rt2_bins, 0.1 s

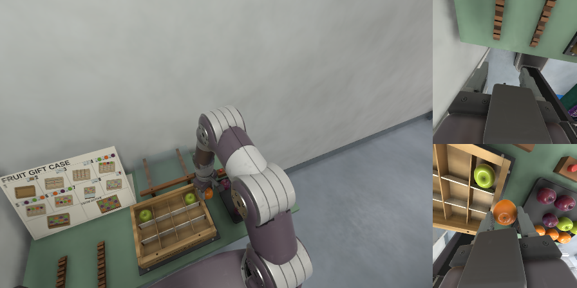R 436 -167 127, 0 -1 -100, 50 -87 1, 52. L 244 407 169, -1 0 -100, 0 -100 0, 70. Base. Camera 16 -31 884, 63 -28 -72, -40 -92 0

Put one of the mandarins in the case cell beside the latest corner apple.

0 132 146 128 128 128 124 124 128 128 128 128 128 128 66 128 128 128
